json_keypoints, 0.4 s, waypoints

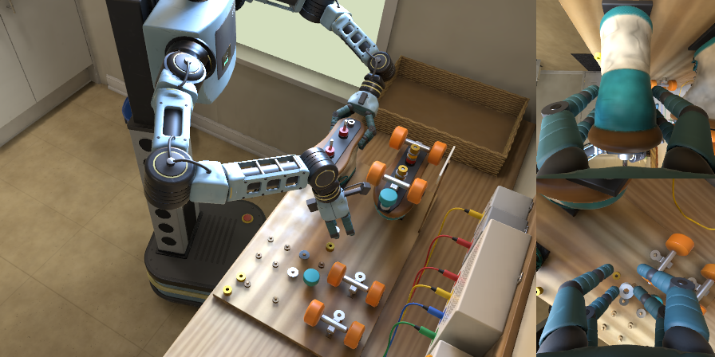R 477 -350 150, 34 10 -94, 29 -96 1, 30, tips 19 -23 131, 19 23 131, -19 19 133, -19 -17 133. L 466 -52 155, -28 -77 -57, 94 -34 0, 66, tips 19 41 131, 19 -41 131, -19 -42 131, -19 42 131. Base. Camera 418 -1084 1118, -11 65 -75, 98 19 2
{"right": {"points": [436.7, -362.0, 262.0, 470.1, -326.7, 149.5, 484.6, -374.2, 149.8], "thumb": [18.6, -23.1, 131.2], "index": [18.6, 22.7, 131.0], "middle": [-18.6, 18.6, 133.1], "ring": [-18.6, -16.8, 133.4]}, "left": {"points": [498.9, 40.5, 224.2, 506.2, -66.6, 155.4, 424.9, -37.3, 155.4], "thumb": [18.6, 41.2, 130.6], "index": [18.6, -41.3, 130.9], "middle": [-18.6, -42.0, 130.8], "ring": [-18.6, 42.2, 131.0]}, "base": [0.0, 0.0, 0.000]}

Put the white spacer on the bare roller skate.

{"right": {"points": [400.1, -307.7, 346.2, 407.9, -260.0, 233.6, 445.6, -292.3, 233.4], "index": [18.6, 22.0, 131.0], "middle": [-18.6, 12.9, 132.0], "ring": [-18.6, -11.6, 131.7]}, "left": {"points": [499.1, 40.7, 224.2, 499.6, -64.0, 155.4, 432.1, -39.7, 155.4], "thumb": [18.6, 12.5, 124.7], "index": [18.6, 2.2, 118.8], "middle": [-18.6, 1.4, 118.7], "ring": [-18.6, -1.6, 118.9]}, "base": [-0.1, -0.1, 0.000]}
